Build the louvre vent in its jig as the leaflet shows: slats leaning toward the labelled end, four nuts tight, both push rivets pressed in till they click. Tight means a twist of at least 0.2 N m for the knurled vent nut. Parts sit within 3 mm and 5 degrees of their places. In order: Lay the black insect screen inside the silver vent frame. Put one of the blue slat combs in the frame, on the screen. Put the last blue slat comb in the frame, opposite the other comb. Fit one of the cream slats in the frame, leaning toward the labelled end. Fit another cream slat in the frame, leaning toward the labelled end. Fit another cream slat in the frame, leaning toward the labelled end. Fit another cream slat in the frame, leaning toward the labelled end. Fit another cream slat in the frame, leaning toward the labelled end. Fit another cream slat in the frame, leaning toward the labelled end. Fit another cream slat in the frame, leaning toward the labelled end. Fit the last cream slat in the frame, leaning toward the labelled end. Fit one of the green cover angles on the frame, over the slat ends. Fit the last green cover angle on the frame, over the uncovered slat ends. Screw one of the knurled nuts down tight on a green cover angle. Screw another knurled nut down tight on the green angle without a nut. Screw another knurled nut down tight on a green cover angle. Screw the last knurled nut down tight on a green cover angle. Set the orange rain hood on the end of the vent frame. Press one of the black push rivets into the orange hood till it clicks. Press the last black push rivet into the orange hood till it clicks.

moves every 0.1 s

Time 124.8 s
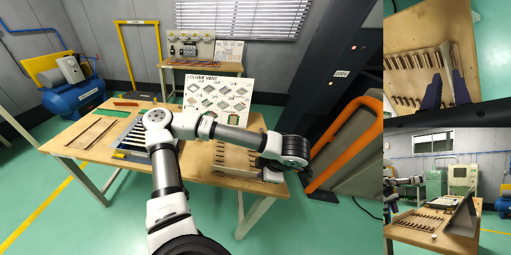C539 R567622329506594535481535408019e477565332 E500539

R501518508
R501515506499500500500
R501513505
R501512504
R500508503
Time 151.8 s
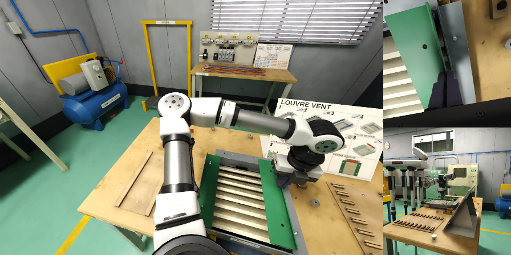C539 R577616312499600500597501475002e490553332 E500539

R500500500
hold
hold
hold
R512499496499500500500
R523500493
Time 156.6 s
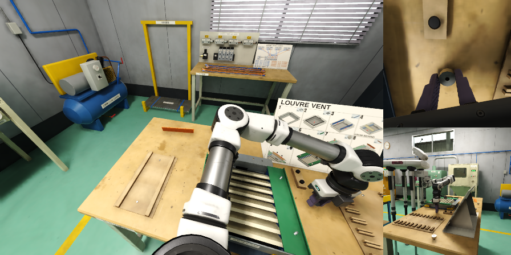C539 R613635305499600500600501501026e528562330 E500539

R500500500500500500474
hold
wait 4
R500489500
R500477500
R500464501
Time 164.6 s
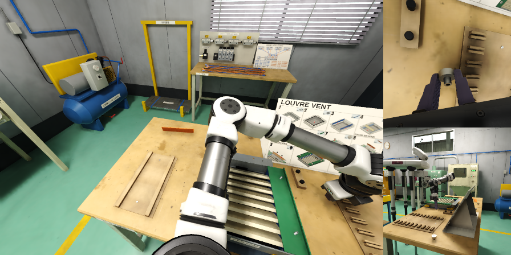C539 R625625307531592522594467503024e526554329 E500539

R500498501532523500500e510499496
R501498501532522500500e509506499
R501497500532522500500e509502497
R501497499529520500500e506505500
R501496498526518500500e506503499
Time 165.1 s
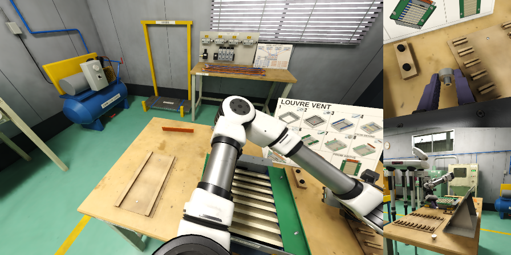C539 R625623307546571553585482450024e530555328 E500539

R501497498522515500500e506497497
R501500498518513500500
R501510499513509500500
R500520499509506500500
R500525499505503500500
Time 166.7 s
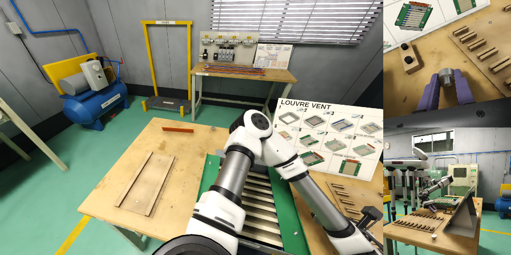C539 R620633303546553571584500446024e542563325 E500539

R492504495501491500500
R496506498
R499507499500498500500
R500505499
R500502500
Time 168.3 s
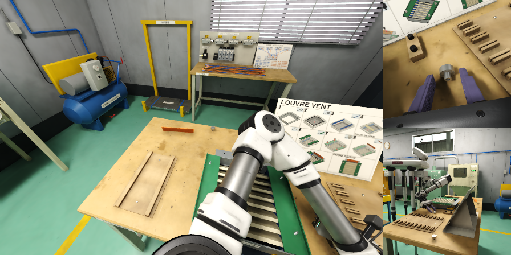C539 R617634299541553574587501451041e547561321 E500539

R497493495490500506500
R500496502484500509500
R502497505480499512500
R503496506476500514500
R503495506472500516500
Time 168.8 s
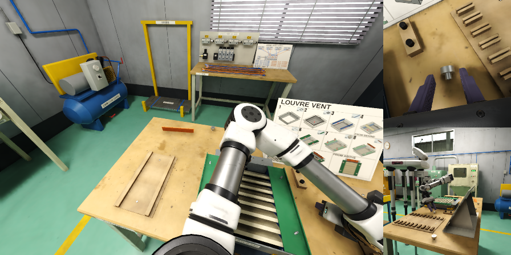C539 R617631300527582551587501451041e537558326 E500539

R503493506470500516500
R503492505469500517500
R503494505469500518500
R503497505469500518500
R503501506469500517500
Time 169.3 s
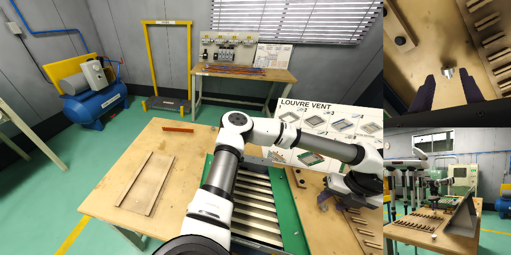C539 R619628302498600498587501451041e533567330 E500539

R503503506470500517500
R504504506472500516500
R504503505475500514500
R503502505479500512500
R502501505483500510500
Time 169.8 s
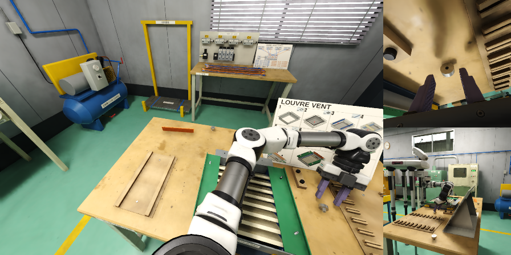C539 R621629305474585455587500451041e545579326 E500539

R501501503488500507500
R501501502492500505500e512500493
hold
hold
hold
hold
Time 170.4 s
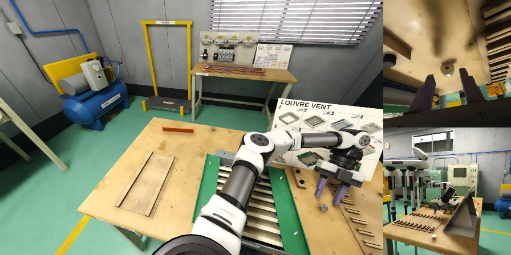C539 R621630306469579446587500451041e550581322 E500539

R499505496500502500500
R497511492500503500500
R496513491
R495510494500501500500
R496509494
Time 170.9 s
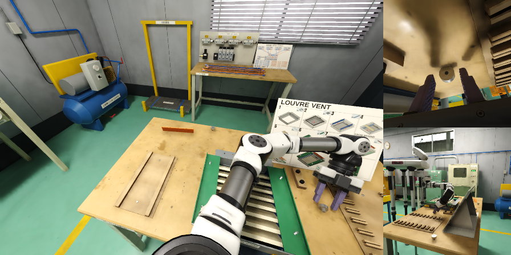C539 R620634303468579447586500448041e549583323 E500539

R497509494e498491502
R498506496
hold
hold
R500500500500500500460
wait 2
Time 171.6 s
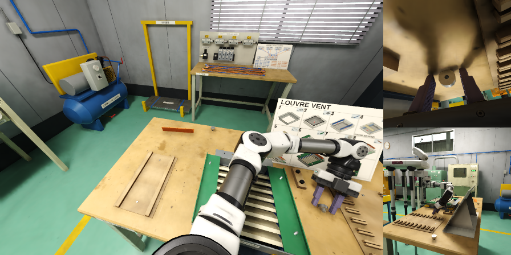C539 R618636301468579447585500448041e548581324 E500539

hold
hold
hold
hold
hold
R500492500502500499500
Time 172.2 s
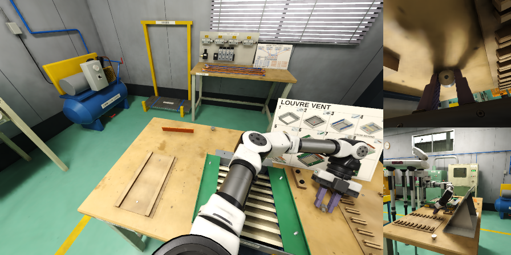C539 R618637301468579447585500448024e548581324 E500539

R500486501504500498500
R500487501509500495500
R500494501513500491500
R501497501519500488500
R501497501523500485500
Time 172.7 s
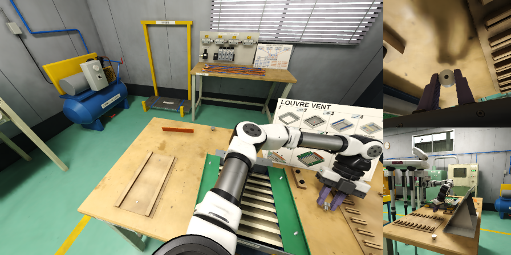C539 R619632302478590464585500448024e542572327 E500539

R501496501527501483500
R501495502529501482500
R501495502530500481500
R501497502530500480500e486469496
R500501502531501481500e493485498
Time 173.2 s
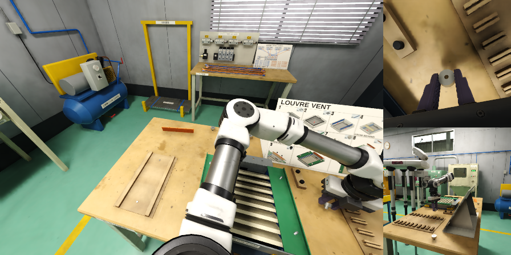C539 R619630303509598515585500448024e532554327 E500539

R501504502530501481500e501502500
R502503501528500482500e508509500
R501502500525500484500
R501501500522500486500
R500501501518500489500
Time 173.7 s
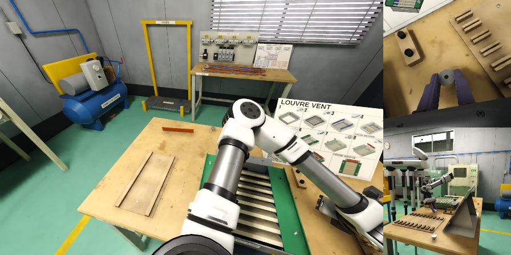C539 R619632303536574557585500447024e536555326 E500539

R500500500513500492500
R500500500509500495500
R500500500505500497500
hold
hold
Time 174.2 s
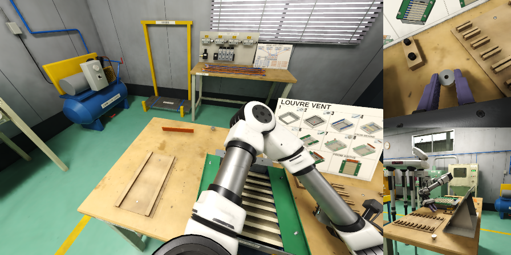C539 R619632303542561567585501447024e541556324 E500539

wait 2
R500503500
R500506500
R500508499
R500508499
hold
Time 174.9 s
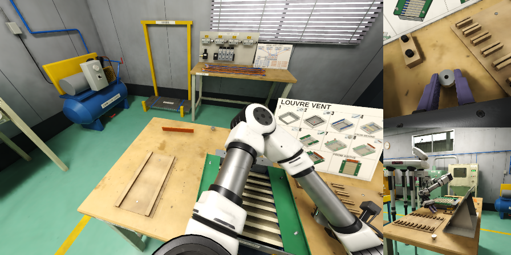C539 R619635303542561567585501447024e542558324 E500539

hold
hold
R500500500500500500513
hold
hold
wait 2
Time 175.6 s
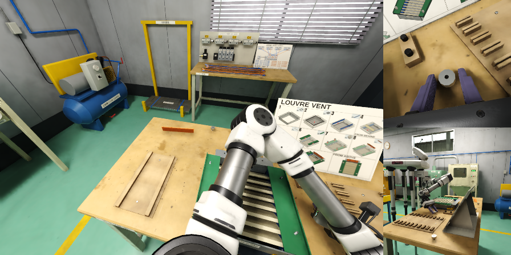C539 R619635303542561567585501447037e542558324 E500539

hold
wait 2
R496494494
R492485488
R492473487499500501500
R495467492497499502505
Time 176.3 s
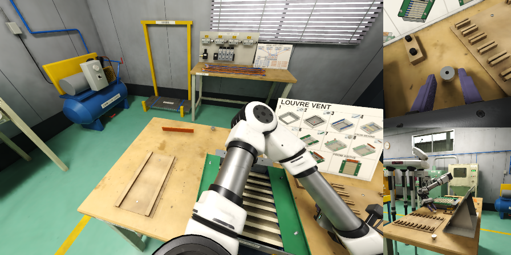C539 R617629299542562567585501447037e541555323 E500539

R498472499491496504500e484492505
R501482503483494507500e481502510
R502488505476492510500e482507510
R503490506472491512500e485512510
R503490505470490513500
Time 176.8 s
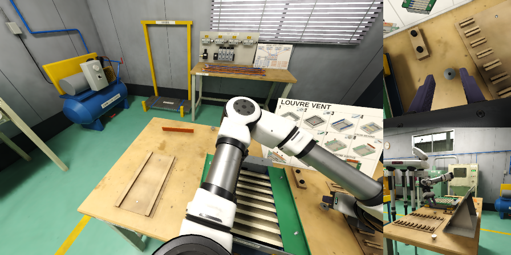C539 R617620300528582551589497455042e532555327 E500539

R504490505470490513500
R503490504473490512500
R503494503476492511500
R502507502482494508500
R501520501487496506500
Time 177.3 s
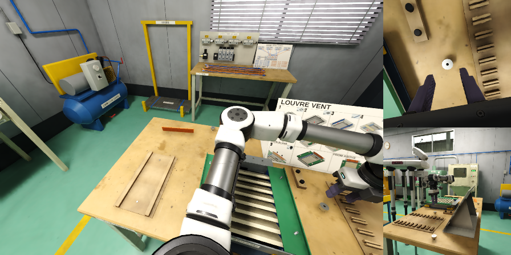C539 R619616302502600506596500473042e533563329 E500539

R501525501
R501523501498499501500
R500514500
hold
hold
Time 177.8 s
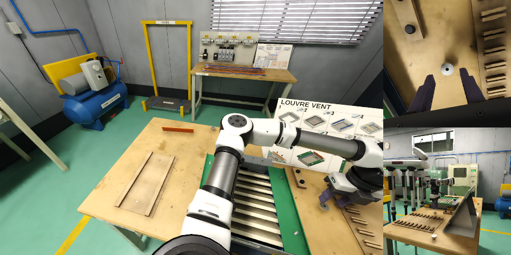C539 R619625302499600500597501475042e534569330 E500539

hold
R500508500
R499517499
R499519499
R500516500
R500513500
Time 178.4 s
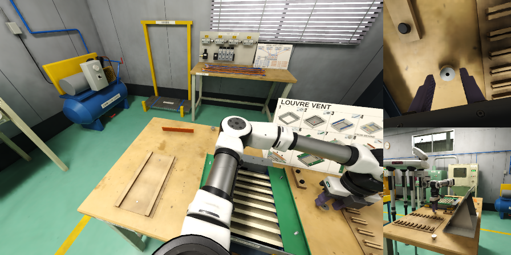C539 R619632302499600500597501475042e534572330 E500539

R500512500
R500508500
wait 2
R500500500500500500460
R500500500500500500460
R500500500500500500460
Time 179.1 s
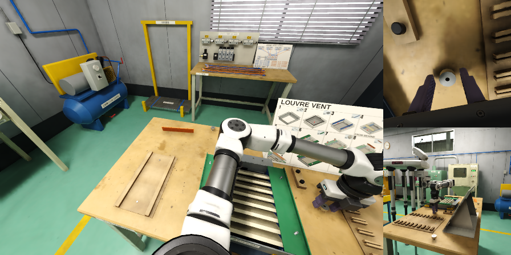C539 R619635302499600500597501475042e534573330 E500539

hold
hold
R500500500500500500467
hold
hold
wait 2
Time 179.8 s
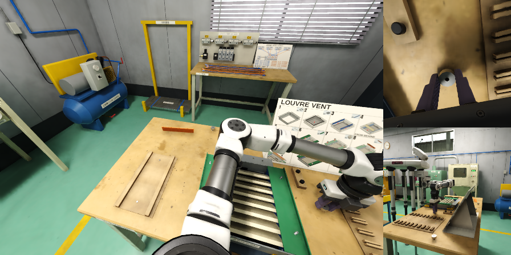C539 R619635302499600500597501475026e534573330 E500539

R500489500
R500477500
R500465500
R499458501500499500500e499483498
R495453504500494500500
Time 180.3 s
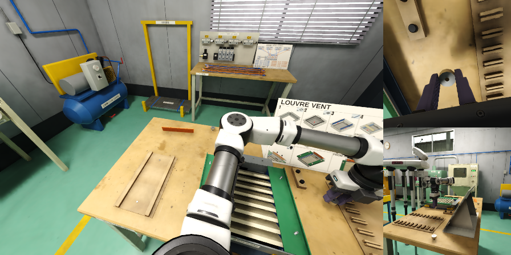C539 R618620302499600500597501476026e533568330 E500539

R490455507500487500500
R482472512500479500500
R476489516500472500500
R471499520500465500500
R469500521499462500500
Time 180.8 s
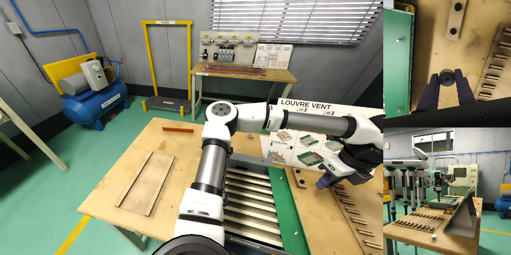C539 R607610310500600500597500523026e522560332 E500539

R468500521499462500500
R470500521500464501500
R473500518500468501500e472496502
R477500515500472500500
R481500513500477500500
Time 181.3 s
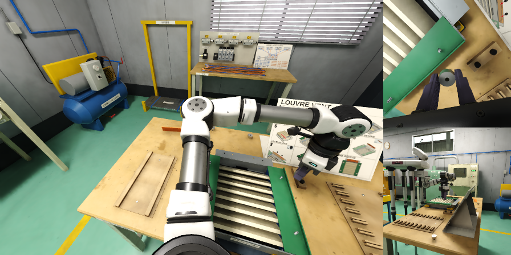C539 R594610318500600500571500570026e506557333 E500539

R485501511500481500500
R490507507500487501500
R494513504500493501500
R497511502
hold
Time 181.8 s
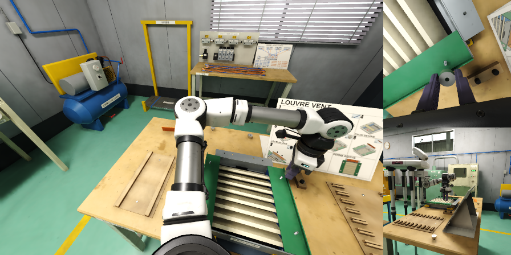C539 R589614322499600500556501583026e501557334 E500539

R500500500500500499500
hold
hold
R496502502
R492504505
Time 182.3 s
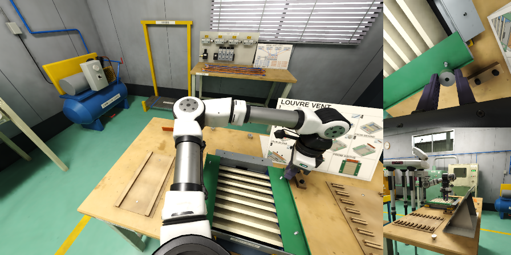C539 R588614322500600500556500583026e500557334 E500539

R493507505
R497509502
R500511500
R500511500
R500507500
